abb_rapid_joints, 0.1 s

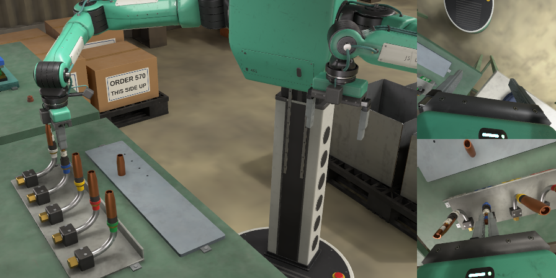R joints 79 65 -89 93 -95 82 -122, 592 -449 165, 0 0 -100, 50 87 0, 8. L joints 90 65 -76 130 99 -101 66, 426 281 331, 0 0 -100, 0 100 0, 110. Torso joints 735. Base. Camera 1501 606 884, -75 -47 -47, -52 85 -1
T_ROB_R: MoveAbsJ [79.1,64.7,-88.6,92.5,-95.3,81.6,-121.9], vmax, fine, tool0;
T_ROB_R: g_MoveTo 8.3;
T_ROB_L: MoveAbsJ [90.0,65.2,-76.2,130.3,98.9,-100.5,66.0], vmax, fine, tool0;
T_ROB_L: g_MoveTo 110.0;
Set_torso [735.5];
Set_base [0.0,0.0,0.0];

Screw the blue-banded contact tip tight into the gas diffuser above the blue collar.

T_ROB_R: MoveAbsJ [78.1,64.6,-87.3,92.5,-95.6,82.1,-95.5], vmax, fine, tool0;
T_ROB_R: g_MoveTo 0.0;
Set_base [0.0,0.1,0.0];
